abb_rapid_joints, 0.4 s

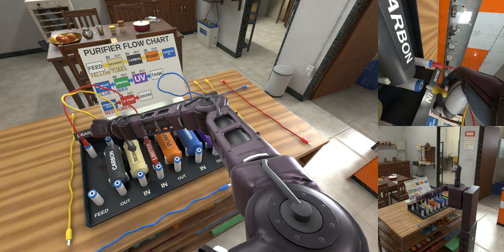R joints 71 35 -96 78 1 -19 24, 680 -105 122, 79 -20 -58, 34 93 13, 3, tips 14 27 90, 16 48 91, 5 37 53, -8 36 47, -18 35 43. Torso joints 753. Base. Head -41 46. Camera 113 -55 615, 53 -45 -72, -65 -76 0
MoveAbsJ [71.5,35.3,-96.2,78.3,0.7,-19.3,23.6], vmax, fine, tool0;
g_MoveTo 2.5;
Set_thumb [14.2,27.5,90.1];
Set_index [15.6,47.8,91.3];
Set_middle [5.3,37.4,53.2];
Set_ring [-8.4,36.1,47.3];
Set_little [-18.1,34.9,42.6];
Set_torso [752.7];
Set_base [0.0,0.0,0.0];
Set_head [-40.7,45.7];

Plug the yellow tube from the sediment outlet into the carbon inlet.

MoveAbsJ [69.8,34.9,-95.0,76.8,-0.7,-18.4,23.8], vmax, fine, tool0;
g_MoveTo 0.0;
Set_thumb [17.6,47.5,78.0];
Set_index [19.5,29.7,78.6];
Set_middle [5.3,37.0,53.4];
Set_ring [-8.6,35.4,47.2];
Set_little [-17.8,34.9,42.5];
Set_base [-0.1,-0.2,0.0];
